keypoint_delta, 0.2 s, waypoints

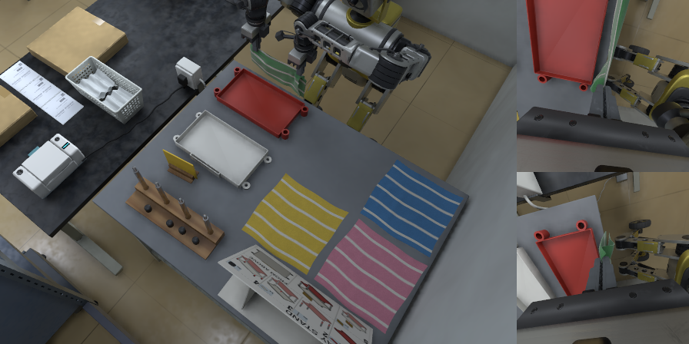R -13 1085 1056, 0 100 0, 59 0 80, 3. L 140 1086 943, 0 100 1, 59 -1 81, 2. Base. Camera 1236, -1 89 45, 100 1 0

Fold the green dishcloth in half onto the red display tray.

R500514499497500496502500504 L499514499504500504499500497 B500500500
